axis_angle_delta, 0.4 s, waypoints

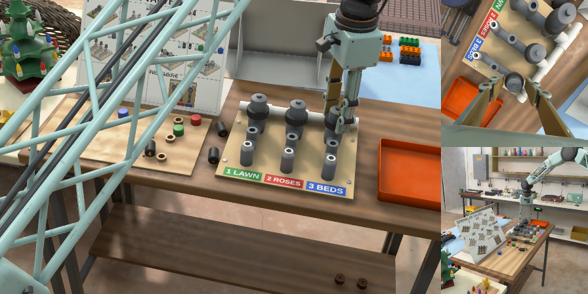R 708 -708 895, 0 0 -100, 100 2 0, 64. Base. Camera -273 -190 1662, 75 -18 -63, -21 -98 3

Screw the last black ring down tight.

position: 0.0 0.0 0.0; rotation: 0.00 0.00 1.00 29.7
base: 0.0 0.0 0.0
